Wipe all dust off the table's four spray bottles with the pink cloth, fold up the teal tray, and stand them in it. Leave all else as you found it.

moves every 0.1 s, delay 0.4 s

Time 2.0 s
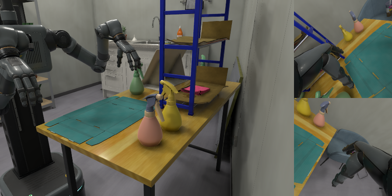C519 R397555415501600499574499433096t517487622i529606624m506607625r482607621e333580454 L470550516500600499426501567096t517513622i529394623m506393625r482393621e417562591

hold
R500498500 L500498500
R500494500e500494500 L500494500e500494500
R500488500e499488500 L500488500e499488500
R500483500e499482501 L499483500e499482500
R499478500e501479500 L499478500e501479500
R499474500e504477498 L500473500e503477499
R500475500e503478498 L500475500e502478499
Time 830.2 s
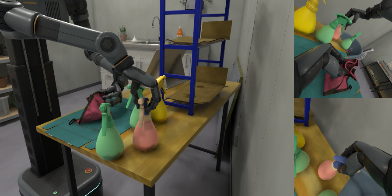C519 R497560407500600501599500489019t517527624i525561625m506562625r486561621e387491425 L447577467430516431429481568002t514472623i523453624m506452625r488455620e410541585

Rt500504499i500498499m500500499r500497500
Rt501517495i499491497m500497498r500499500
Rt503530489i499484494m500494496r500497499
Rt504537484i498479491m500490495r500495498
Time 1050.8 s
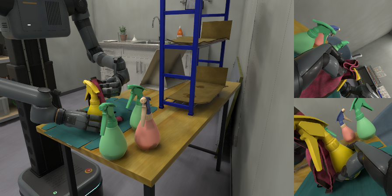C519 R448590446565534568573501431074t518502624i527590625m506595625r483593621e320533436 L449558448427498432432486572001t513470623i523453624m506452625r488456619e418542572

L502502496
L509503490
L511503488
L505501493
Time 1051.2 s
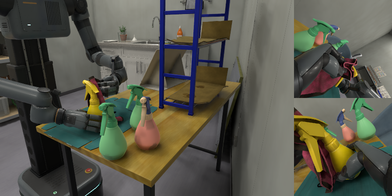C519 R448590446565534568573500431074t517502624i527589625m506595625r483593621e320533436 L445557451428498431432486572001t513470623i523453624m506452625r488456619e415542576

L496499502
L489498508
L486498510
L493499504
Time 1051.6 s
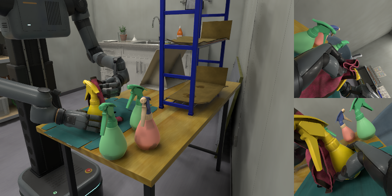C519 R448590446565534568573501431074t518502624i527590625m506595625r483593621e320533436 L449558448427498432432486572001t513470622i523453624m506452625r488456619e417542573

L502499495
L509500489
L511501488
L505502494
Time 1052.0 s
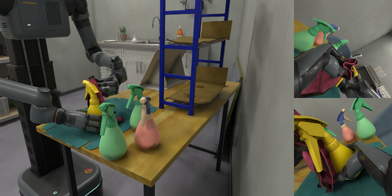C519 R448590446565534568573500431074t517502624i527589625m506595625r483593621e320533436 L445558451428498431432486572001t513470622i523453624m506452625r488456619e415542576

L496502502
L489500508
L486498510
L492499505
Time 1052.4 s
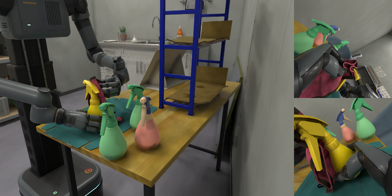C519 R448590446565534568572501431074t518502624i527590625m506595625r483593621e320533436 L449558448427498432432486572001t513470622i523453624m506452625r488456619e417542573

L502501496
L509502489
L512502488
L506500493
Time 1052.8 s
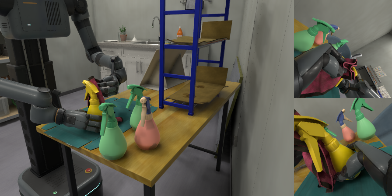C519 R448590446565534568573500431074t517502624i527589625m506595625r483593621e320533436 L445557451428498431432486572001t513470622i523453624m506452625r488456619e415542576

L496499501
L492499505
hold
hold
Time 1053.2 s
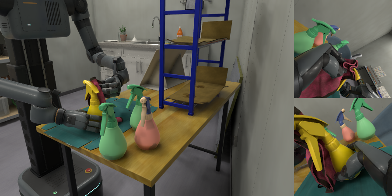C519 R448590446565534568572501431074t518502624i527590625m506595625r483593621e320533436 L449558448427498432432486572001t513470622i523453624m506452625r488456619e418542572

hold
L501500502
L504500506
L509499511
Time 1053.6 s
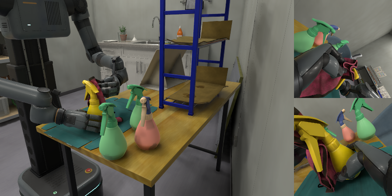C519 R448590446565534568573500431074t517502624i527589625m506595625r483593621e320533436 L447558449427498431432486572001t513470622i523453624m506452625r488456619e416542574

L514498516t507469488i499518491
L519496521t506476492i499514493m500509495r500499501
L522494524t505484496i499510496m500506497r500498501
L523491525t505485496i499509496
